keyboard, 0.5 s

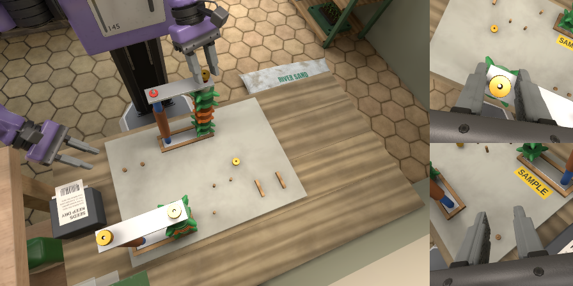R -287 586 206, 75 64 -14, -18 0 -98, 31. L 5 451 381, 28 88 -38, -81 0 -59, 36. Base. Camera 786, 5 91 40, 100 -6 0

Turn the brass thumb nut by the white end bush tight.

L> a2 f3 w2 i15 j11 x1
